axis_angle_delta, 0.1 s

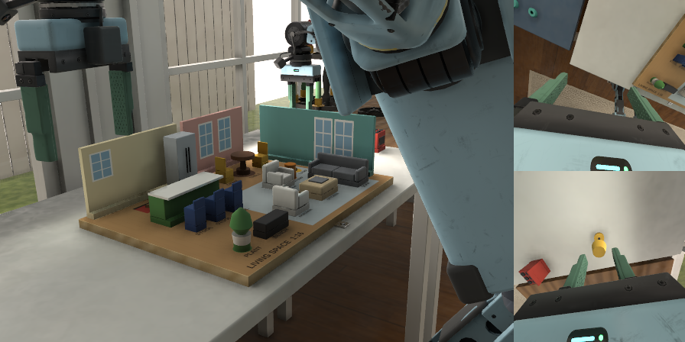R 499 -646 119, 0 0 -100, 98 -21 0, 46. L 385 376 269, 0 1 -100, 0 -100 -1, 110. Base. Camera -3 797 393, 39 -87 -30, -91 -40 -3

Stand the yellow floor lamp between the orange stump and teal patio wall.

right position: 0.0 0.1 -0.6
base: 0.0 0.0 0.0
